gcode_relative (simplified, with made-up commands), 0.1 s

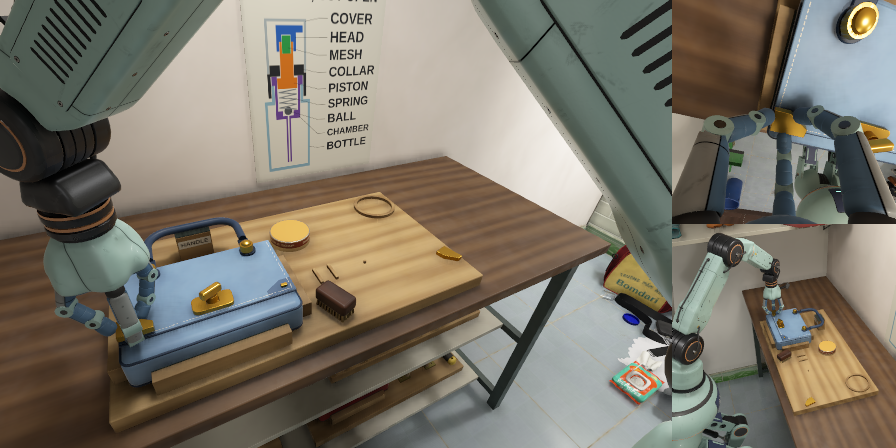R 384 368 105, 2 1 -100, -24 -97 -1, 24, tips 0 -20 146, 18 10 146, -17 10 146. Base. Camera 12 278 462, 73 -40 -56, -45 -89 4

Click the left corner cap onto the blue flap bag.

G91 G1 X0.2 Y0.2 Z-0.8 A0.0 B0.0 C0.0 S9.6
